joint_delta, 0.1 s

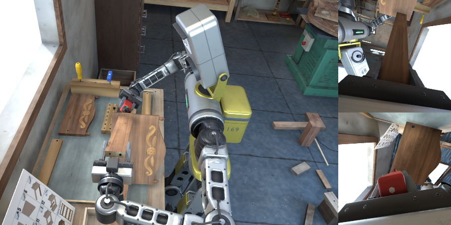R joints 9 66 -44 92 -4 67 -155, 362 -218 183, 21 97 14, -86 25 -45, 42. L joints 91 90 -90 104 3 77 -89, 351 264 454, -1 -100 4, 100 -1 0, 60. Torso joints 463. Base. Camera 282 883 1166, -9 -74 -67, -99 2 11

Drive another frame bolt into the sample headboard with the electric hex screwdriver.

R499500501510501492501490 L501501501501497499501490 B500500500
